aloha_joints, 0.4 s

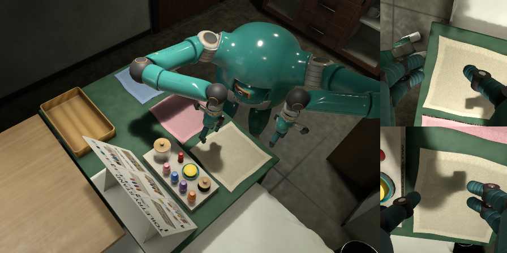R joints 115 63 -64 121 -78 97 103, 418 -112 124, 0 0 -100, -95 30 0, 59, tips 0 -38 146, 12 37 147, -12 38 147. L joints 140 75 -89 133 -67 81 65, 364 142 143, 0 0 -100, 94 -33 0, 49, tips 0 34 146, 12 -32 147, -12 -32 147. Torso joints 354. Base. Camera 1060 -30 1057, -57 -14 -81, -31 95 5
[2.440, 1.311, -1.556, 2.325, -1.166, 1.414, 1.137, 0.39, 0.000, 0.034, 0.146, 0.012, -0.032, 0.147, -0.012, -0.032, 0.147, 2.000, 1.098, -1.110, 2.117, -1.362, 1.686, 1.796, 0.47, 0.000, -0.038, 0.146, 0.012, 0.037, 0.147, -0.012, 0.038, 0.147, 0.354, 0.000, 0.000, 0.000]

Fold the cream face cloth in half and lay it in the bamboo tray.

[2.431, 1.209, -1.581, 2.290, -1.201, 1.365, 1.400, 0.39, 0.000, 0.034, 0.146, 0.012, -0.033, 0.147, -0.012, -0.033, 0.147, 1.997, 1.089, -1.087, 2.207, -1.343, 1.684, 1.720, 0.47, 0.000, -0.038, 0.146, 0.012, 0.037, 0.147, -0.012, 0.038, 0.147, 0.354, 0.000, 0.000, 0.000]
